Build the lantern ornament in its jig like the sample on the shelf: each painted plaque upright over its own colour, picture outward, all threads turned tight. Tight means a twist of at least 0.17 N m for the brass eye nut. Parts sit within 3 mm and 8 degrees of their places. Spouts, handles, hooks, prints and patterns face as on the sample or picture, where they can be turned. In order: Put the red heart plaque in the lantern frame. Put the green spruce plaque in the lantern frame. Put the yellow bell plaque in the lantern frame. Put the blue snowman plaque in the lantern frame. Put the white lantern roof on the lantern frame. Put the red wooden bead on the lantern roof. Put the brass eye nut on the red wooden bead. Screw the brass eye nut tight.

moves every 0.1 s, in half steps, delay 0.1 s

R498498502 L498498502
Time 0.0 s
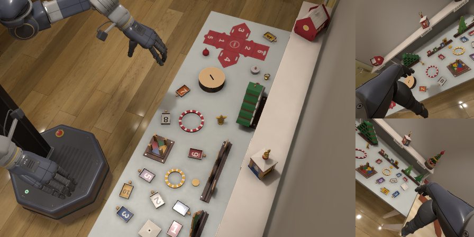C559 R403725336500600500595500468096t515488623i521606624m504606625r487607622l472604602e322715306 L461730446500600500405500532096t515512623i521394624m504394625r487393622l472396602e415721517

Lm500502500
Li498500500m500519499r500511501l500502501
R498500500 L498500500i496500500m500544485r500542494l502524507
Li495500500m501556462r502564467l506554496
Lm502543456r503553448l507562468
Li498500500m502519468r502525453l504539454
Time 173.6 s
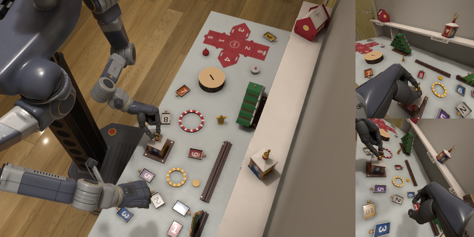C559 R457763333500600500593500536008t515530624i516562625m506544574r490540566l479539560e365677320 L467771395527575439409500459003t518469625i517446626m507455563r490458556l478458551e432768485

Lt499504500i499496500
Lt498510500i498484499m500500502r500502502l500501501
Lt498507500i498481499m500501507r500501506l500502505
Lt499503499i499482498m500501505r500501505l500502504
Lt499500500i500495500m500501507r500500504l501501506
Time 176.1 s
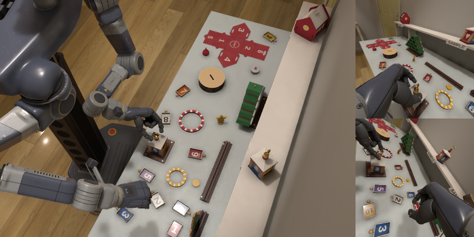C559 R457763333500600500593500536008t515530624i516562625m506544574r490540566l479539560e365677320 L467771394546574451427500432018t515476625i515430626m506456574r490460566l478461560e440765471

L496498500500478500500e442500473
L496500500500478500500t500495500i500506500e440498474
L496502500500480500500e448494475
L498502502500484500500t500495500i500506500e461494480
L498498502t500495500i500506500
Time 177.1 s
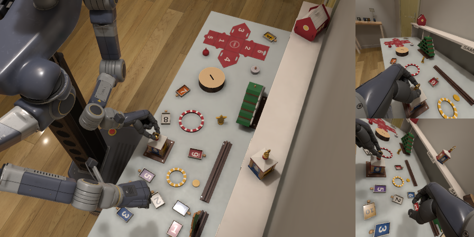C559 R457763333500600500593500536008t515530624i516562625m506544574r490540566l479539560e365677320 L467771394556574463444500417000t515465625i516443626m506456574r490460566l478461560e424764462

Lt499495500i500506500
L500498502500502500500t500495500i500502500
L500498504500506500500t500497499i500505499
L500500504500512500500t501490496i502511496m500500498r500500498l501500498
L500500506500522500500t501484493i503518492m500500497r500500497
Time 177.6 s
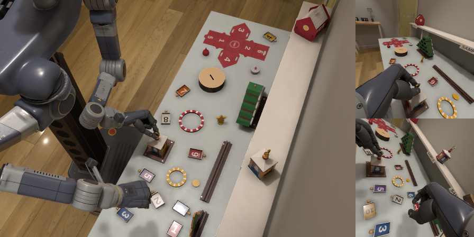C559 R457763333500600500593500536008t515530624i516562625m506544574r490540566l479539560e365677320 L467771394554574461441500419000t515461625i516447626m506456574r490460566l478461560e424764462

L502498506500530500500t501486494i503514494m500500497l501500497
L502498506498536500500t500490496i501511496m500500497r500500497
L502496504498540500500t497487495i499514494m500500497r500500497l501500497
L502498504500542500500t497485494i500516493m500500497
L502500504500542500500t499483493i503518492m500500497r500500497l500500498
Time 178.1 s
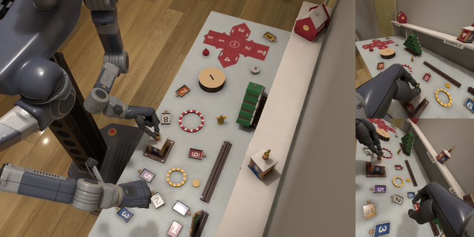C559 R457763333500600500593500536008t515530624i516562625m506544574r490540566l479539560e365677320 L467771395539575446419500441000t517462625i516448626m506456569r490460561l479461556e426767475

L502500504498542500500t499480492i504520491m500500497l500500498
L502500502498540500500t498479492m500500497r500499497l500500498
L502500500498538500500t495479492m500500497l500499498
L502500500498532500500m500500497l500499498
L500500500498522500500
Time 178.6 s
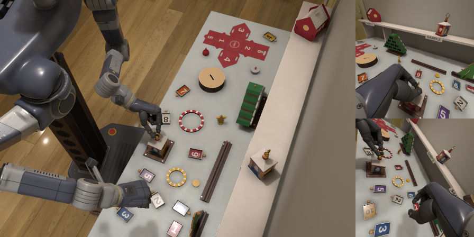C559 R457763333500600500593500536008t515530624i516562625m506544574r490540566l479539560e365677320 L468771395520575437405500470000t520464625i516447626m506456565r490460558l479460553e426767490

L500500502498512500500t499480492m500499498r499499499l500499499
hold
hold
Lr500499499l500499499
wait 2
Lt498488496i502512495
Lt500498499i501502499
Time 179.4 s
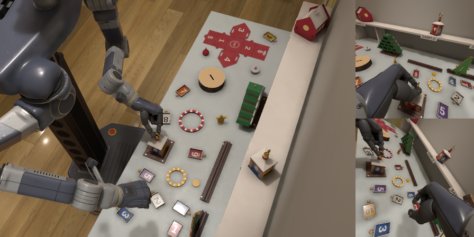C559 R457763333500600500593500536008t515530624i516562625m506544574r490540566l479539560e365677320 L468771395514574434402501480000t519463625i516447626m506455563r490458556l478458551e425767494

Lt500501500i500499500l500500501
Lt500502500i500498500
Lt499503500i499496500
Lt499506500i499492500m500500502r500501502l500501501
Lt497514499i498482499l501502503
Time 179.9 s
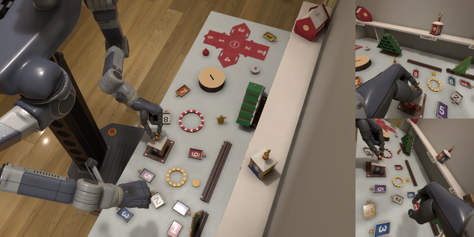C559 R457763333500600500593500536008t515530624i516562625m506544574r490540566l479539560e365677320 L467771395513574434402500480001t520466625i516445626m506455563r490458556l478458551e425767494

Lt497510499i499480498m500501507r500501506l501502505
Lt497506500i499485499m500501504r500501504
Lt498500500i500497500m500501507l500500503
Li500504501m500500506r500500502l500500502
Lt499499500m500500505r500500502
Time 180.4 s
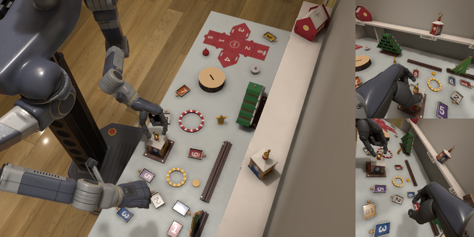C559 R457763333500600500593500536008t515530624i516562625m506544574r490540566l479539560e365677320 L468771395513574434402500480020t516477625i515426625m506456570r490460562l478460557e425767494

Lr500500502l500500502
Lm500500501r500500502l501500501
Lr500500502l501500501
L498496502r500500502
L498492504l500501501
L498482508
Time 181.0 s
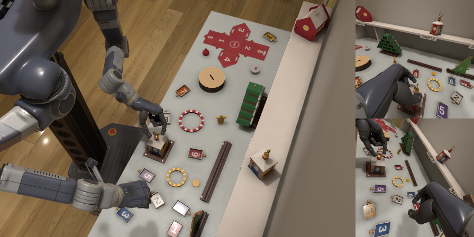C559 R457763333500600500593500536008t515530624i516562625m506544574r490540566l479539560e365677320 L468771395513574434402500480018t515476625i515430625m506457574r490460565l479460559e425767494

L497470514
L499462520502504500500
L506462532506510502500
L517470547514518501500
L530482564522530501500
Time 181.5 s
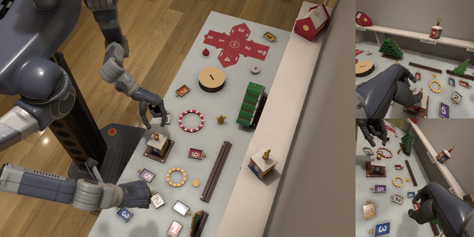C559 R457763333500600500593500536008t515530624i516562625m506544574r490540566l479539560e365677320 L468762401509577436401500486018t515476625i515430625m506457574r490460566l478461560e425767494

L543492578530540500500
L549496585534548498500
L550498589536552494500
L548500591535554490500
L546502591535556486500
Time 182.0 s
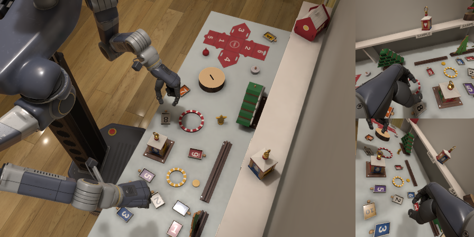C559 R457763333500600500593500536008t515530624i516562625m506544574r490540566l479539560e365677320 L480761424490592462404500527018t515476625i515430625m506457574r490460566l478461560e420767495

L546502591533554484500
L545504587531552482500
L541504582527548478500
L532502570523540481500
L521502549515528485500e520498471
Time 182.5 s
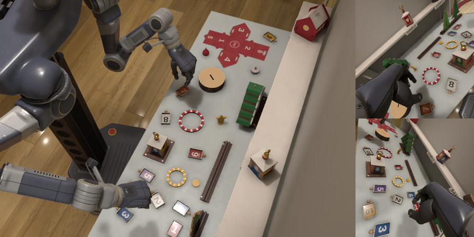C559 R457763333500600500593500536008t515530624i516562625m506544574r490540566l479539560e365677320 L492763449495600494426500568018t515476625i515430625m506457574r490460566l478461560e426767481

L512500529509518491500e511498481
L503500514e506498494
Le502500498
hold
hold
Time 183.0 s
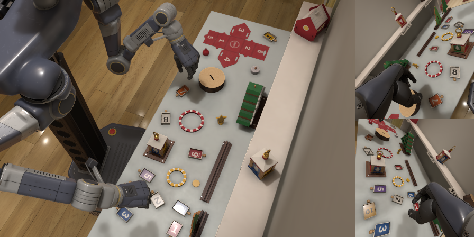C559 R457763333500600500593500536008t515530624i516562625m506544574r490540566l479539560e365677320 L494763454500600501434499576018t515476625i515430625m506457574r490460566l478461560e429767477

hold
hold
hold
hold
hold
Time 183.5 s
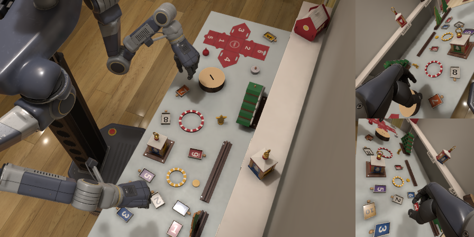C559 R457763333500600500593500536008t515530624i516562625m506544574r490540566l479539560e365677320 L494763454500600501434499575018t515476625i515430625m506457574r490460566l478461560e429767477

hold
hold
hold
hold
hold
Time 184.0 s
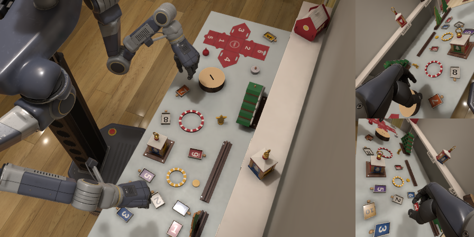C559 R457763333500600500593500536008t515530624i516562625m506544574r490540566l479539560e365677320 L494763454500600501434499575018t515476625i515430625m506457574r490460566l478461560e429767477

done
